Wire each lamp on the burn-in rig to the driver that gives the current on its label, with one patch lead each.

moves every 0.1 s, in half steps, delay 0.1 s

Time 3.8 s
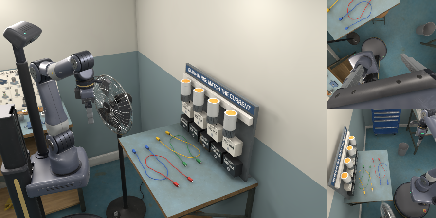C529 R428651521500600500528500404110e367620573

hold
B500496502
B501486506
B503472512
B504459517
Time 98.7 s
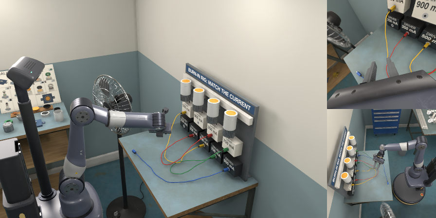C529 R499716591505570571600500493030e418649528

R432512510499464503500
R434514510498462501500
R436514511500462500500
R440514510500462500500
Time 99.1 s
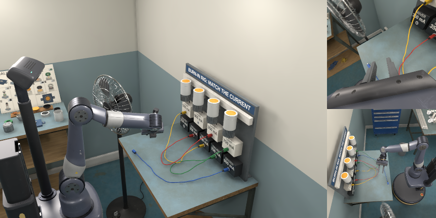C529 R483718593486571569598500520030e416649528

R444514508500464500500
R448514507500466500500
R449514506501470502500
R454516507501476502500
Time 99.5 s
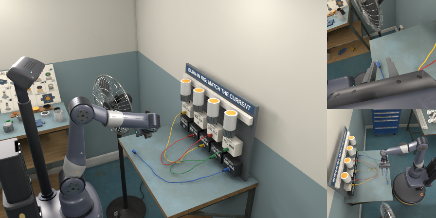C529 R471722596468571563589499546030e417649530

R462516506500484500500
R473514503500492500500
R484510501
R492506501
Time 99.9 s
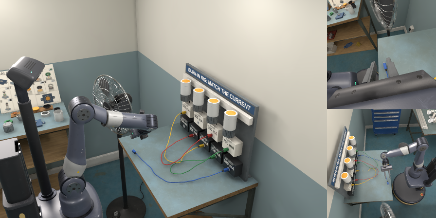C529 R463725597460570558582500557030e416649531

R497504499
hold
hold
R500502500
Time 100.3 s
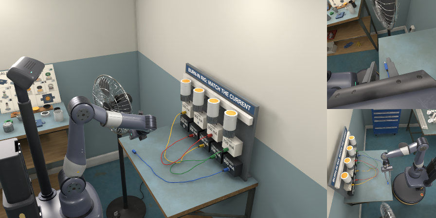C529 R462727597460570558582500557030e416649531

R500518500
R498538501498498501500
R497556503
R497568505499500498500
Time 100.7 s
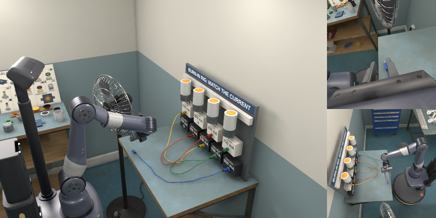C529 R462731597459571558582500557030e418649532

R499568503
R499562503
R498550501
R498536501
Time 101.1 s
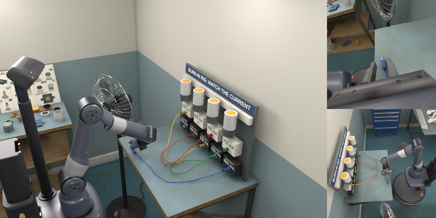C529 R461745598459571558582500558030e425652536

R497524499
R499514498
R500508500
R500504500
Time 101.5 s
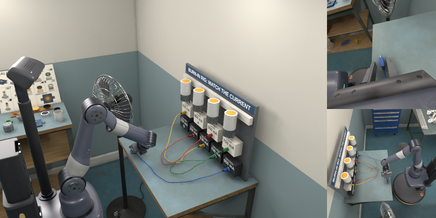C529 R461751599460571558582500558030e428653537

hold
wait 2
R499498498500500500469
hold
hold
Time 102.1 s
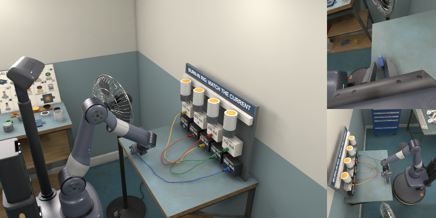C529 R461752599460571557582500557030e428654537

hold
hold
hold
R500486500
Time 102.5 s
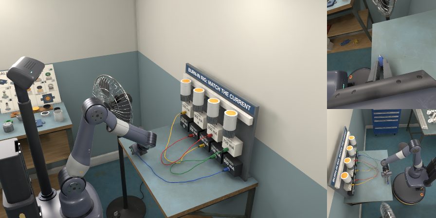C529 R461752599460571557582500557012e428654537

R498460501
R497436503
R495418504
R494414506
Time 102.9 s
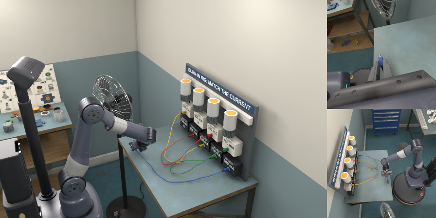C529 R461744599460571558582500557011e424652535

R494412506
R494416506
R495424504
R497444503
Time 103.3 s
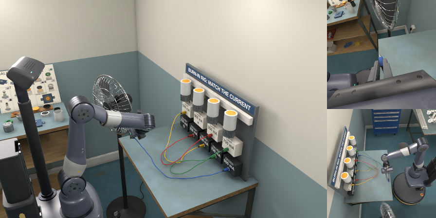C529 R460726601460571557582500557011e415649532

R500474500
hold
hold
hold
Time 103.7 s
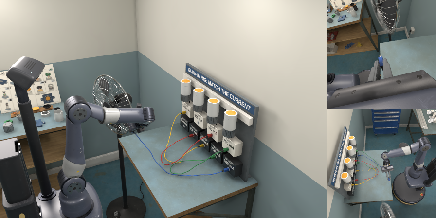C529 R459718601459571557582500558011e413648530

hold
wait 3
R517498501500508500500
R532498502500518500500
R539498504500526500500
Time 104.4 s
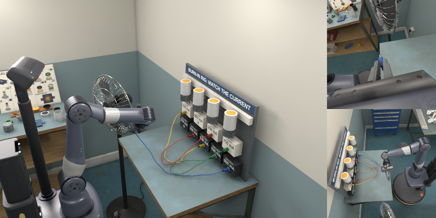C529 R461718601461571558583500556011e413648531

R539498504500532500500
R541496503500536500500
R542496505500538500500
R544496504499538498500
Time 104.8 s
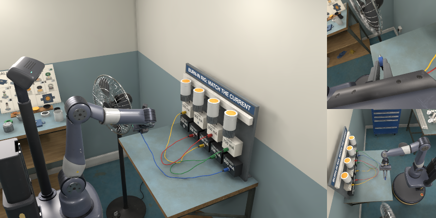C529 R470718602475571566594501535011e413648530

R548496505501536497500
R550496504502536499500
R554498505500538500500
R556496504500536500500
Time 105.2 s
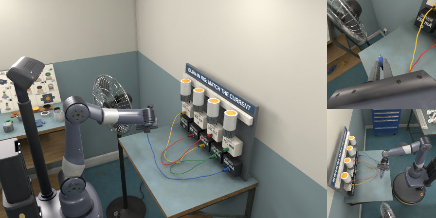C529 R480717604494571570600500508011e411648529

R556496504500536500500
R556496504499536498500
R557496506499536498500
R559496506500536500500
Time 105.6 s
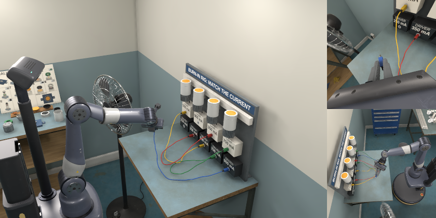C529 R493717605513571569598500481011e413648530

R561496507500538500500
R561496505499538498500
R559498506499536498500
R559498506500536500500
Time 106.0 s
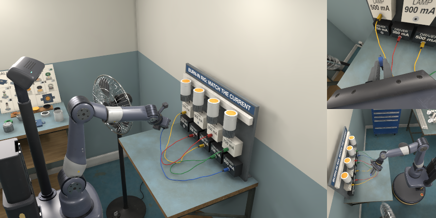C529 R506716607532571562589500454011e416649532

R559496506500536500500
R557496506500538500500
R554498505502538499500
R553498506501538497500
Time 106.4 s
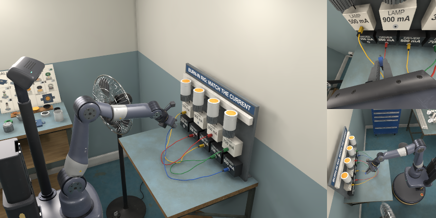C529 R519716608547572551573500432011e421651537

R551498506499536498500
R556496509500534500500
R560498509502532499500
R556500509502522499500
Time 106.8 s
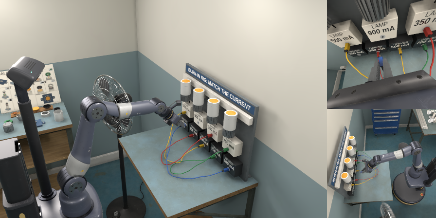C529 R531716610559571537553500415011e427654543

R545500508500512500500
R532500506
R519500506
R509498503
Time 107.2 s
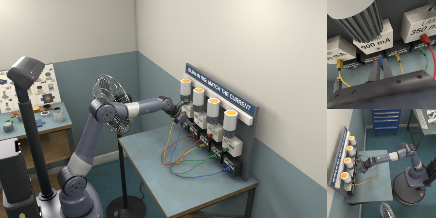C529 R541716613563572530543500410011e435659548

R504498499
hold
R499498498
hold
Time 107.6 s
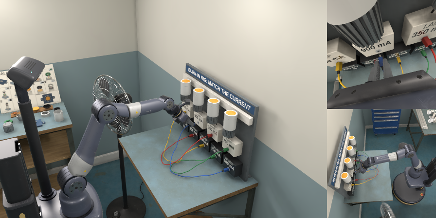C529 R543716613563572530543500410011e436660549

hold
hold
hold
R497498497
R497496497
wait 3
R503498503501500497500
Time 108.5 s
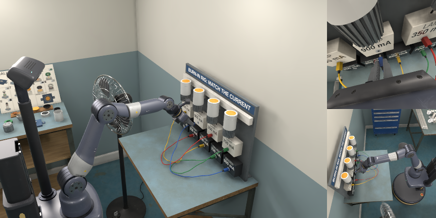C529 R542716613563571530543500410011e436660549

R509498508503500495500
R513498508503500495500
R515498506
R516498505
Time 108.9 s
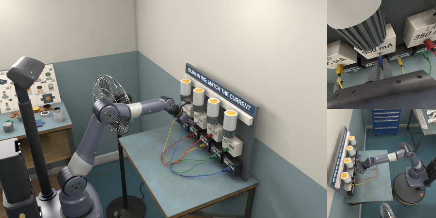C529 R545716615565569531543500410011e437661549

R517498507
R518496509
R520496508
R517496507
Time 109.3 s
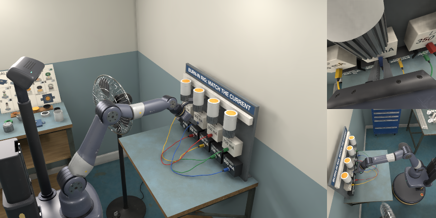C529 R547716616564570530543500410012e440663551

hold
hold
R503498501
R495498497
R492498496
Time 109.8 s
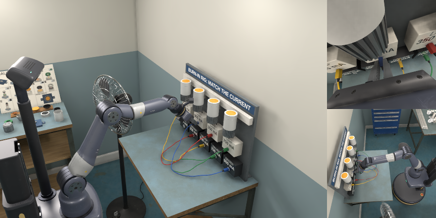C529 R548716616564571530543500410011e440664551

hold
hold
R494496496500500500519
hold
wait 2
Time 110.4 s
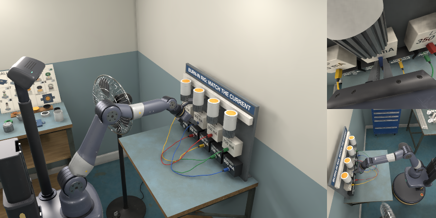C529 R547716616566569531543500410011e439663551

hold
hold
hold
hold
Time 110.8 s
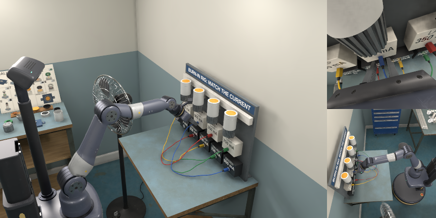C529 R547716616565569531543500410030e439662551

R495496497
R480480490
R459464480
R434452467
